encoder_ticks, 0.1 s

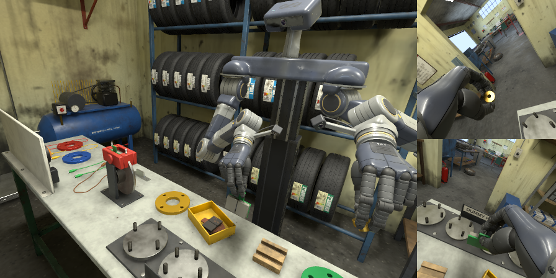R joints 5 31 -52 110 -7 -87 60, 487 35 1036, 25 29 -92, 97 -9 24, 0, tips 15 39 124, 24 53 125, 6 53 125, -10 42 56, -22 42 51. L joints 61 76 -74 105 33 -65 50, 604 291 1152, 44 7 -90, -89 -12 -44, 19, tips 15 -30 124, 23 -64 125, 6 -63 125, -10 -43 56, -22 -42 51. Torso joints 645. Base. Camera 983 219 1379, -80 -49 -34, -53 84 5
2100,2405,1461,3305,1965,1063,2726,0,15,39,124,24,53,125,6,53,125,-10,42,56,-22,42,51,2745,2914,1210,3240,2423,1309,2620,19,15,-30,124,23,-64,125,6,-63,125,-10,-43,56,-22,-42,51,645,0,0,2048

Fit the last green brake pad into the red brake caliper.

2113,2437,1483,3332,1992,1021,2705,0,16,52,120,22,47,123,5,47,122,-11,42,56,-21,41,52,2747,2914,1211,3242,2424,1308,2620,4,17,-44,120,22,-55,123,6,-58,123,-10,-43,56,-21,-42,51,645,0,0,2048
